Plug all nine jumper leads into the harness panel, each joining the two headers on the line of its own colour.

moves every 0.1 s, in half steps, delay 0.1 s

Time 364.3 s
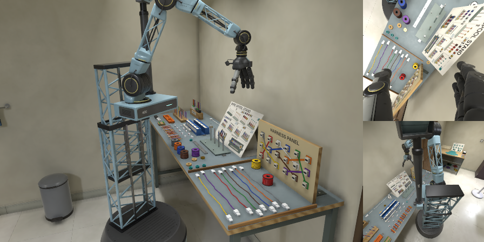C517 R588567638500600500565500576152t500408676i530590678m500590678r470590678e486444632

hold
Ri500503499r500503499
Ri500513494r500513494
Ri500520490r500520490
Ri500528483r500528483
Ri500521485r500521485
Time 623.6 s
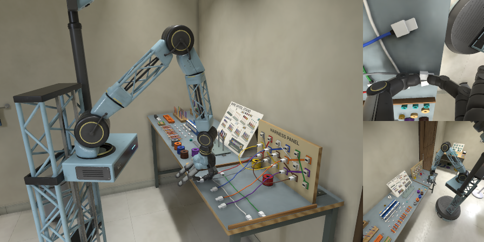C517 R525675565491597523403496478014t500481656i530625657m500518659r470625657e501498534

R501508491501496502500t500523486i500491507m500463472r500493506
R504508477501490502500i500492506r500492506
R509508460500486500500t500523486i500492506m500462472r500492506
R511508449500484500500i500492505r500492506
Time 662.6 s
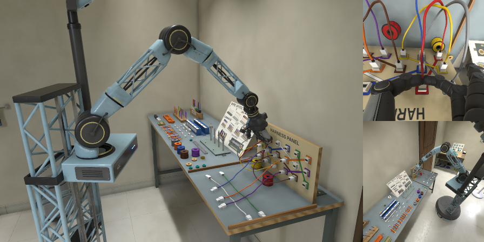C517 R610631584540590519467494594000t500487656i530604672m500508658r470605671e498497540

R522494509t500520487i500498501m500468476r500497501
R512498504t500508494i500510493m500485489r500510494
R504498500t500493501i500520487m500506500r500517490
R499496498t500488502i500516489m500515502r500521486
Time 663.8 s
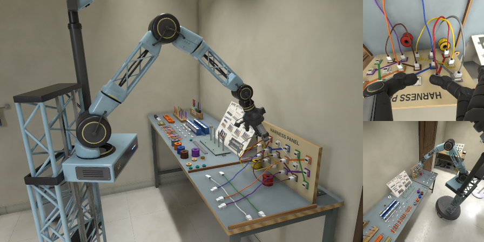C517 R602621565544590508495494600024t500475658i530625657m500523660r470625657e483485544

R468502373498562501500e468494550
R468508373498562501500e478504551
R469518375499560503500e492516552
R469528377499560503500e506526551
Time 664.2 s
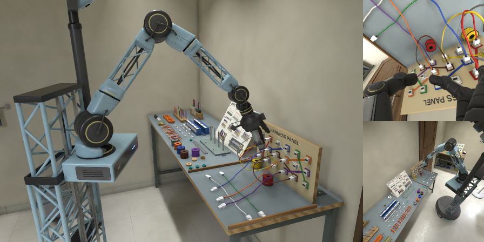C517 R595622539542590489538493592024t500475658i530625657m500523660r470625657e479485552

R470536379498560501500
R471542381498558501500
R470552383498556501500
R471562387498554501500
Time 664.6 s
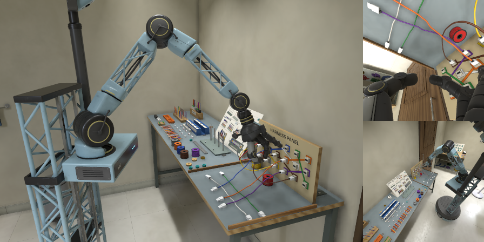C517 R590628516535590475569493572024t500475658i530625657m500523660r470625657e482490557

R475578405498546501500
R481600430498534501500
R487614454498522501500
R492614473500512500500e562576505
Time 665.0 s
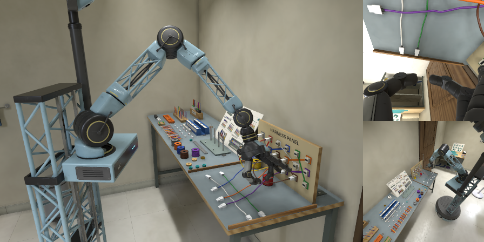C517 R584648495523590464590494543024t500475658i530625657m500523660r470625657e498507561

R495594487500506500500e548562502
R497564492e532542499
R499534496500502500500
R499512498
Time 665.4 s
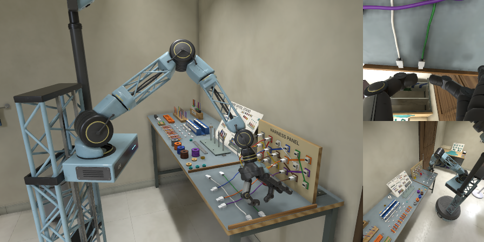C517 R583664492521590463592494539024t500475658i530625657m500523660r470625657e505516561

hold
hold
hold
hold
R497514499500504500500
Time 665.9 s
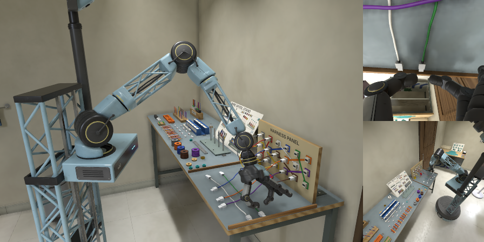C517 R583666492521590463592494539024t500475658i530625657m500523660r470625657e505517561

R497530499500508500500
R499544498500508500500
R500544496500506500500
R498538494
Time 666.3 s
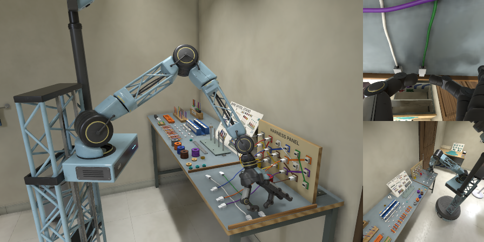C517 R583673492519590462594494534024t500475658i530625657m500523660r470625657e509524562

R499526496
R497518497
Ri500498502
Rt500497503i500498502
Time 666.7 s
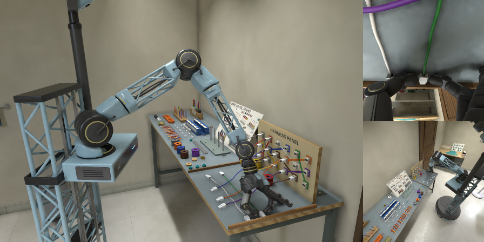C517 R583676491519591462594495534022t500477656i530626655m500522660r470625657e510525562

hold
Ri500498502
R500508500t500498503m500498500
R500510500t500502502i500499501m500495500
R501512502
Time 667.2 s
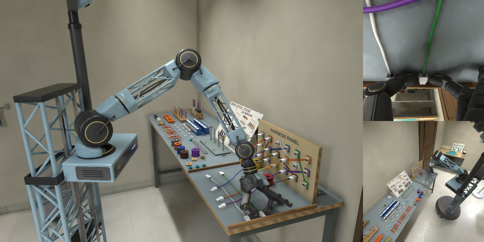C517 R583676491519591462594494534022t500477656i530626656m500522660r470625657e510525562

Rt500502502m500495500
Rm500495500
Rt500497502m500499500
R503512501t500507498i500495505m500486492r500498502
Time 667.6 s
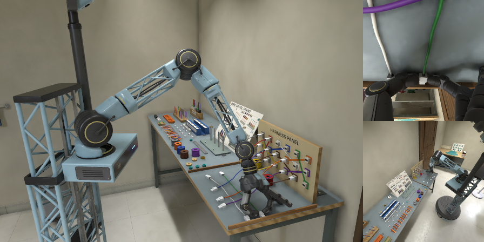C517 R582676491519591462594495533015t500479656i530626655m500517660r470625657e510525562

Rt500516492i500493506m500472481r500494505
Rt500523487m500465472r500491508
R503508501i500493506m500467474r500492507
R503504501t500524487i500493506m500465474r500492506
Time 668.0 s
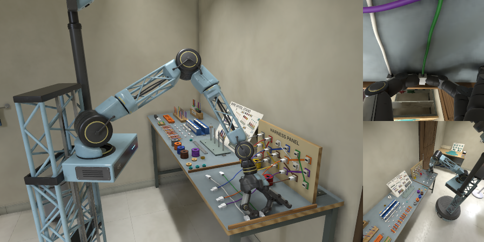C517 R582677491519591462594494534012t500479655i530625656m500515658r470618663e510525561

R503492501i500493506r500492506
R501478502i500493506m500464472
R500462500i500492506r500498501
R500454500t500520488i500492506m500466475r500498501
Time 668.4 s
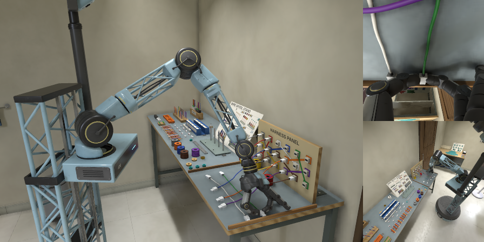C517 R583675491519591462594494534011t500481656i530620661m500515659r470609670e509524561

R500460500t500517490i500492506m500470479r500495503
R499470498t500514493i500492505m500475484r500492505
R500484500t500511495i500492505m500480488r500492504
R500494500t500510495i500492505m500482489r500497501
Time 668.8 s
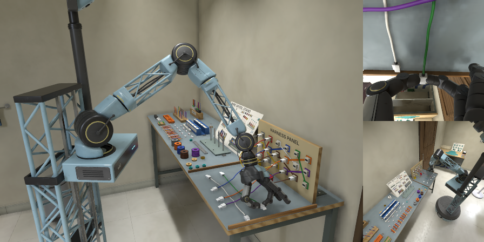C517 R583666491519590462594494534011t500481656i530609669m500515660r470603674e505518562

Ri500492505
Ri500492505r500498500
Ri500509494r500508495
Ri500523484r500522485
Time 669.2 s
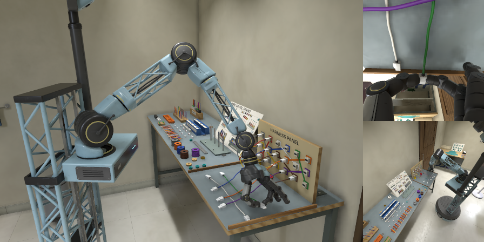C517 R583666491519590462594494534011t500481656i530600674m500515660r470599674e505518562

Rr500523484
Ri500516488r500518486
hold
hold
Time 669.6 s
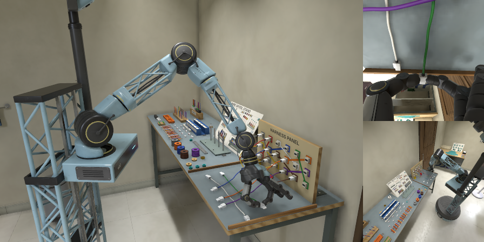C517 R583666491519590462594494534011t500480656i530625657m500515660r470623658e505518562

hold
hold
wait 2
R505494483
R512490464
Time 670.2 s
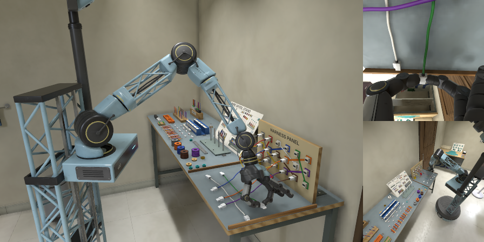C517 R583665490519590462594494534011t500480656i530625657m500515660r470626656e506518562

R521484435497502499500
R527478413
R533470400497500499500
R536462389497500499500e524496432
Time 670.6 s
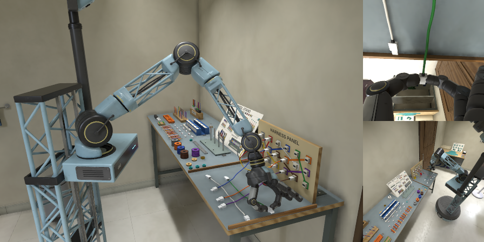C517 R588661474519590460594495533011t500480656i530625657m500515660r470626656e510517551

R534454391
R534446396497500499500
R532430401
R526418414
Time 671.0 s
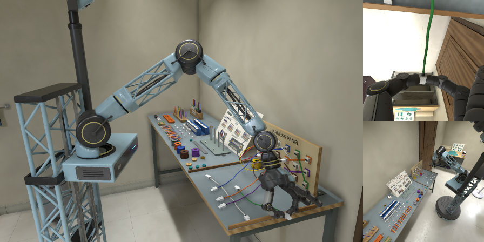C517 R596649451519589459594495533011t500480656i530625657m500515660r470626656e513515536

R521400437499498498500
R513388459499496498500
R507378485500496500500e460444496
R500378504500496500500e453444511
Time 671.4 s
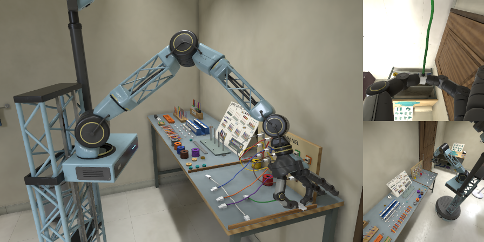C517 R599626442521589459593494535011t500480656i530625657m500515660r470626656e507504529

R493382526500494500500
R486388543498490501500
R479400563498484501500
R474418584500482500500
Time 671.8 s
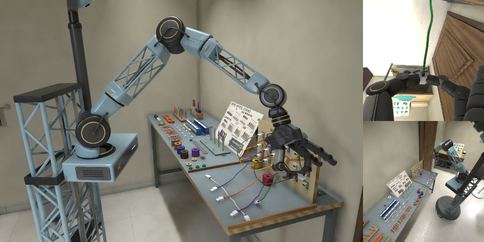C517 R596603450524589461590494543011t500481656i530625657m500515660r470626656e493490534

R467430595501480502500
R466436598501476502500e416446531
R461444585498466501500e411444514
R456448565498458501500e406440483
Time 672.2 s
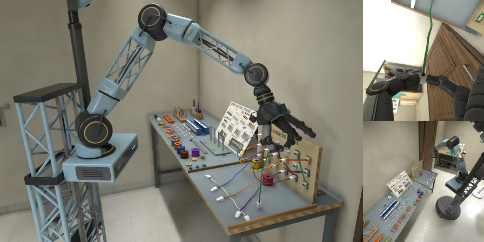C517 R589589470531589466581494559011t500481656i530625656m500515660r470626655e474477539

R451454540501452502500e407440449
R452464516503450501500
R453470500501448502500
R454476496501448502500
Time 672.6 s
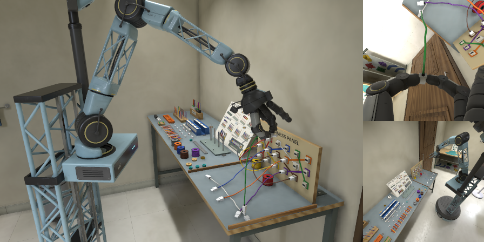C517 R579581475541589479554495584011t500481656i530625656m500515660r470626655e455466525

R454478496503448501500
R455484500503450501500
R450488510500450500500
R446494522500448500500
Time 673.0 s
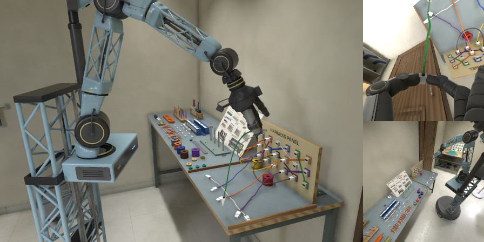C517 R569577476546589495519495598011t500481656i530625656m500515660r470626655e442461513

R441500537501448502500
R442510549503452501500
R441526560503454501500
R447542564501456502500
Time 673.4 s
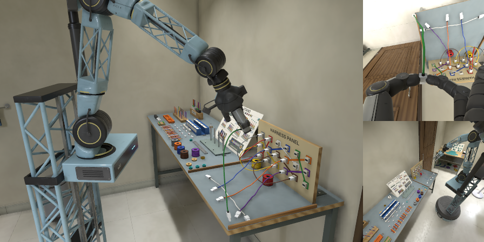C517 R557579486545589512483495599011t500481656i530625656m500515660r470626655e432458509

R485564551501470502500
R532580535501486502500
R578570531e608526515
R602544533
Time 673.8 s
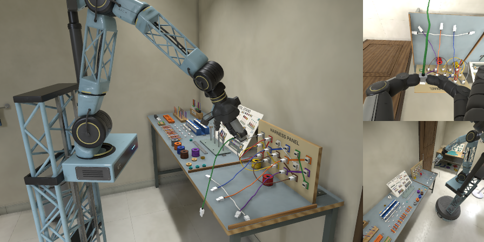C517 R558592495542589518470495595011t500481656i530625656m500515660r470626655e439460510

R614524537
R618522535
R617528533
R612538533e599552521
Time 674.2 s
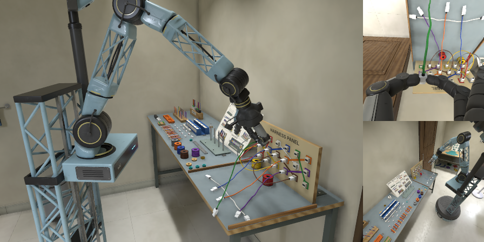C517 R582598502541589518470495595011t500481656i530625656m500515660r470626655e461467514

R606552533e599558519
R601566531e597564515
R591578522499500498500e595568508
R585586516499498498500e594574506
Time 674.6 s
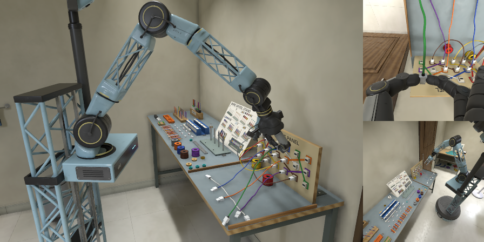C517 R606613509541590518469495595011t500481656i530625656m500515660r470626655e487483518

R577594508498496501500
R569600502497496503500
R560602495495496504500
R553602493495496504500
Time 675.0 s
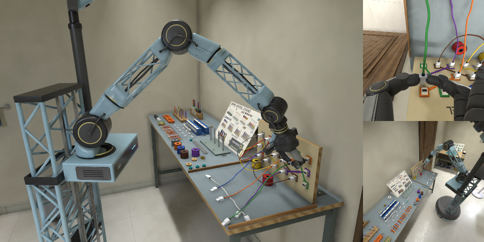C517 R621633510537591517466496594011t500480656i530625657m500515660r470626655e505501519

R544598497495496504500e563584504
R534594500497498503500e553578506
R523582511498498501500e540562504
R514570520
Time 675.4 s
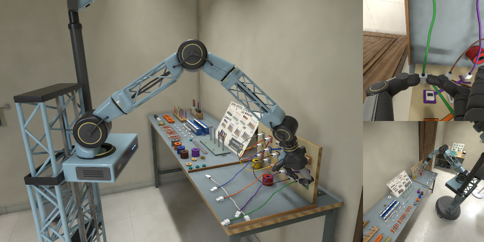C517 R628653511534593516464497593011t500480656i530625656m500515660r470626655e517517520

R508546527
R502526529
R499508522
R499502509
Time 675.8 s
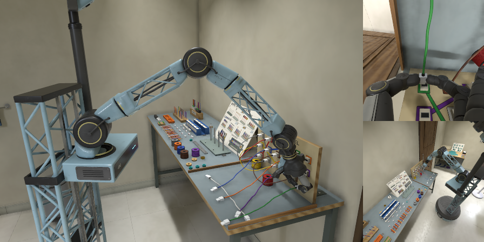C517 R629660516534593516464497593011t500480656i530625656m500515660r470626655e519521522

hold
R500500500
hold
hold
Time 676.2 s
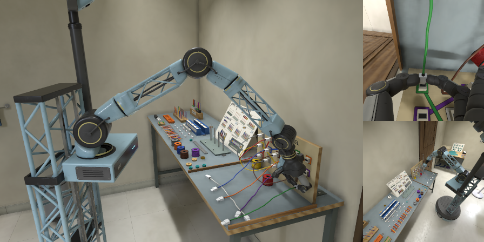C517 R629660516534593516464497593011t500480656i530625656m500515660r470626655e519521522

R503498503
R507498506
R508500505
R510502503
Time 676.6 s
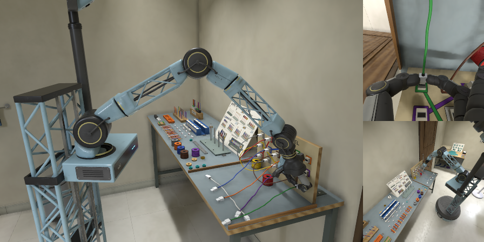C517 R630660517534593516464497593011t500480656i530625656m500515660r470626655e520522523

R511502502
R510502503
R508502504
R509502501500498500500
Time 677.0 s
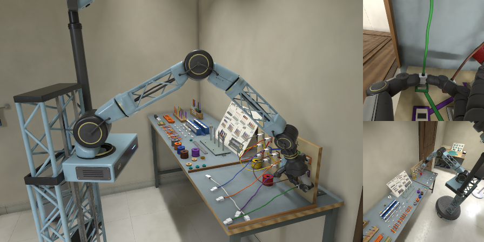C517 R632661518534593516464497593011t500481656i530625656m500515660r470626655e520523523

R512502504
R515500505
R517500506
R515502505
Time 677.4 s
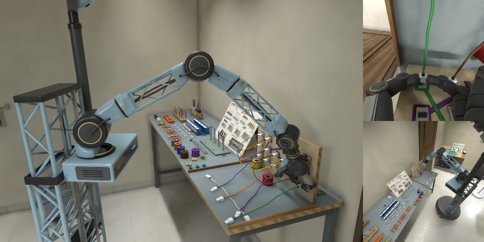C517 R634660518534593516463497593012t500481656i530625656m500515659r470626655e521525523

R514500503
R512502504
hold
hold
R508502504t500505498m500490495
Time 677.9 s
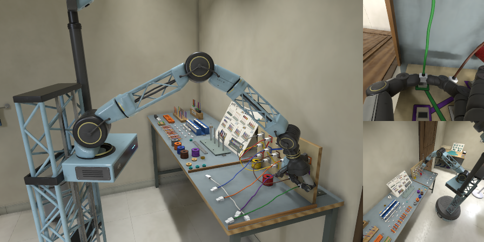C517 R635661518534593516463497593012t500481656i530625656m500516659r470626655e522526523

R504502500t500499500i500501500m500499500
Ri500501500m500500501
R500502500t500499500i500501500m500501500
R488504496t500499500i500500501
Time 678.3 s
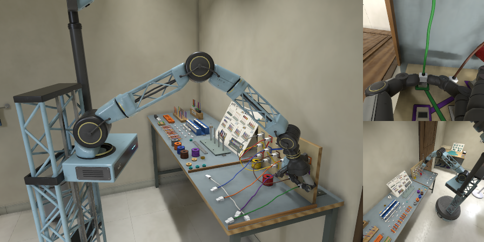C517 R635661519534593517462497593015t500479656i530625656m500517660r470626655e522525523

R476506494500504500500t500499500
R471506491500506500500t500498500m500501499e492484507
R474502493500506500500t500498500e491484510
R484500497m500503500e493490505
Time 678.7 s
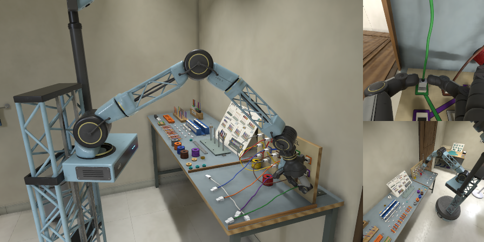C517 R630662517535592515465497594017t500478656i530623658m500518659r470626655e520522523

R493502498t500499501r500499501e498498501
Rt500500502i500502498m500502501
R500500500t500500502r500499501
Rt500502501m500499501r500499501
Rt500505501m500496501
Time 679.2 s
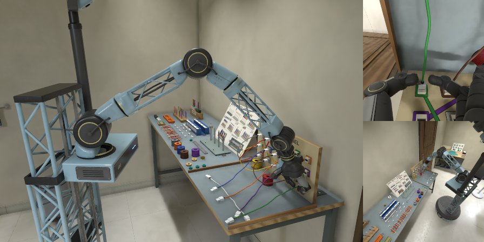C517 R629662517535593515466497594020t500477658i530622659m500521660r470625656e519522523

R497500499m500495500
Rt500504500m500495500
R500500500t500504500m500495500
R503500501m500495500
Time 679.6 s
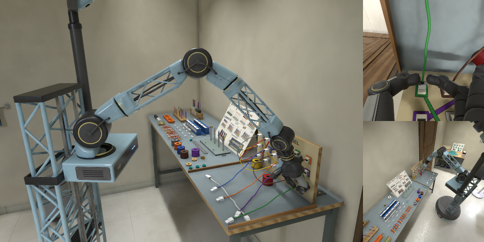C517 R629662517535593515466497594010t500482658i530622659m500515660r470625657e519522523

R503500501t500504500m500495500
R503498501t500504500m500495500
R505500502t500504500m500495500
R510500503t500505500m500495500
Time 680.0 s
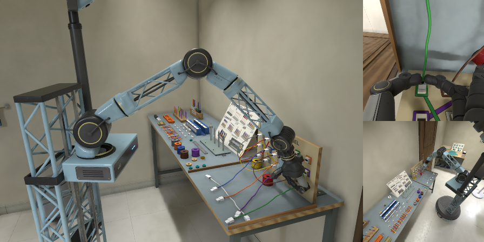C517 R629662517535593515466497594002t500485659i530622659m500510661r470625657e520522523

R515500505t500500499m500499499
R520498508t500510494i500500499m500483490r500496503
R522498509t500519487i500497502m500469477r500493506
R523496511t500525481i500494505m500462466r500493506
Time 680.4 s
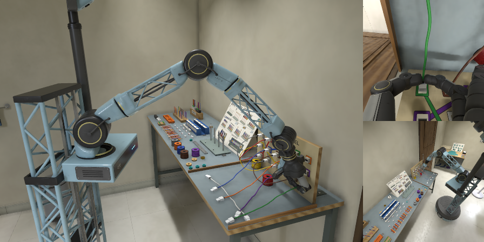C517 R631662517534593515466497594000t500487657i530618662m500509659r470621659e520524524

R526494512i500494505m500463468r500492506
R523494511t500523483i500495503r500492506
R525494510t500523484i500496503m500463470
R525494510i500496502
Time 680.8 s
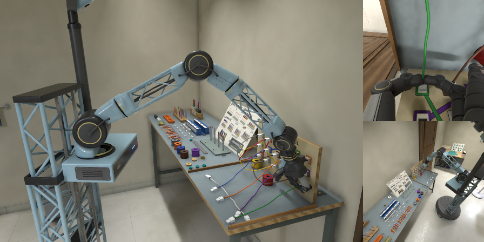C517 R631662517535592516466496594000t500488656i530611668m500509658r470619661e521524523

Ri500494504
Ri500496503r500492506
Ri500495503
R523494511i500497501m500464471r500495504
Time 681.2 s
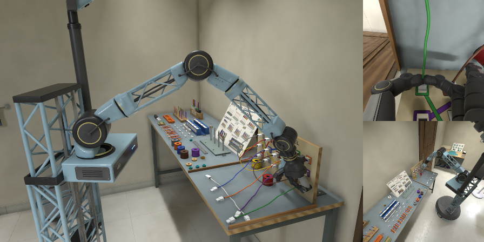C517 R631662517535592517466496594000t500488656i530606672m500509658r470619662e521524523

R515496507t500515490i500503497m500474481r500496503
R507498502t500498498i500512492m500497495r500502498
R502498499t500486502i500516489m500514501r500505496
R497494497t500484503i500515488m500517502
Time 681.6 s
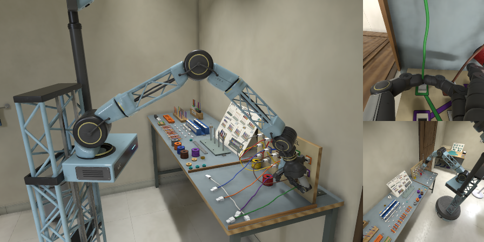C517 R631662518535592516466496594004t500484656i530614666m500512658r470620661e521523522

R490482491t500485503i500511491m500518502r500504497
R485470482t500493501m500508501r500503498
R484456468t500498500m500501500
R483444459t500501500
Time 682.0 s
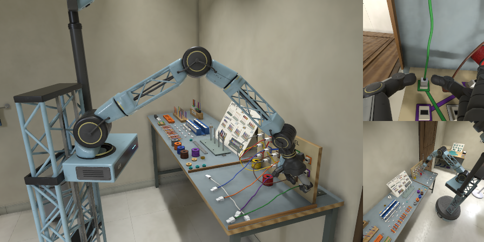C517 R629656514535592515466497594032t500472658i530625657m500527660r470624657e518518521

R480424469501506502500e466448506
R472412483501516502500
R460424489499536503500
R447446483499558503500
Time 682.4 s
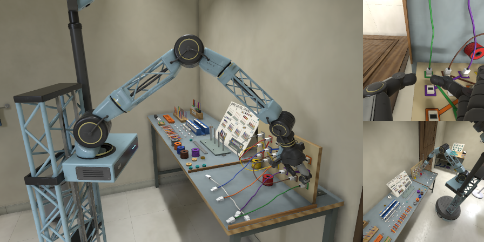C517 R623640508536593511478497598029t500473658i530625657m500525660r470624658e509506525

R441468484501568502500
R439484484501572502500e459482603
R438498482501572502500e467502612
R439502484500572500500e472516615
